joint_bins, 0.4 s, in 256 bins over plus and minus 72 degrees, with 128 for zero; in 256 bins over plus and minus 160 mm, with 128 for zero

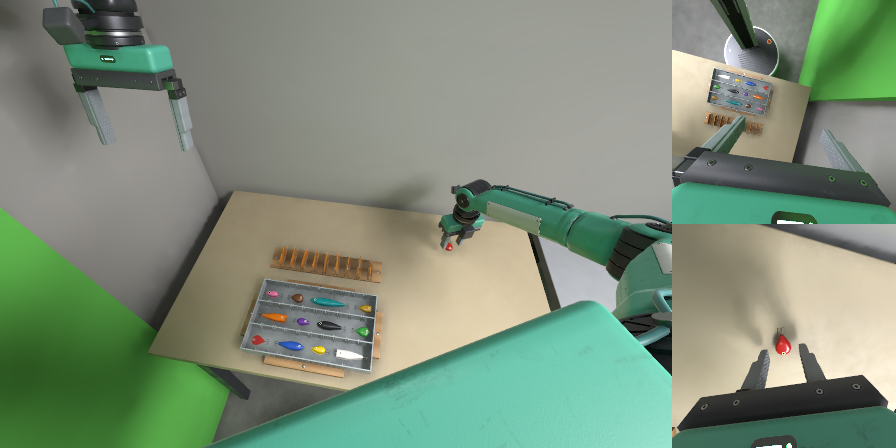R joints 35 59 -59 71 70 -65 -166, 540 -552 873, -1 0 -100, -9 -100 0, 43. L joints 132 15 -131 83 140 -89 22, 583 114 1380, -24 14 -96, 41 91 3, 110. Torso joints 862. Base. Head -19 50. Camera 129 -27 1647, 60 -21 -77, -32 -95 0

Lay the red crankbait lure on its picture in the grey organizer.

126 126 128 124 127 131 133 101 128 128 128 128 128 128 128 255 128 128 128 128 128 128
